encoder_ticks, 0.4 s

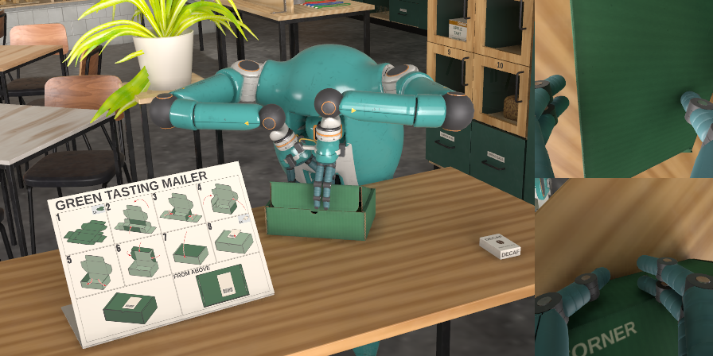R joints 106 48 -74 125 97 -63 3, 317 46 842, -23 40 -89, -2 91 42, 26, tips 0 -22 145, 12 21 147, -12 21 147. L joints 104 63 -62 114 99 -93 82, 448 121 887, -6 -8 -100, -99 -12 7, 115, tips 0 67 145, 12 -65 147, -12 -65 146. Torso joints 376. Base. Camera 2230 705 1608, -87 -36 -34, -37 93 -5
3251,2597,1208,3467,3146,1331,2081,26,0,-22,145,12,21,147,-12,21,147,3234,2763,1344,3343,3174,989,2983,115,0,67,145,12,-65,147,-12,-65,146,376,0,0,2048

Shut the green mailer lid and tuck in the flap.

3252,2597,1209,3465,3149,1330,2081,27,0,-23,145,12,21,147,-12,22,147,3242,2764,1318,3339,3152,1007,2976,108,0,69,145,12,-66,146,-12,-66,146,375,0,0,2048
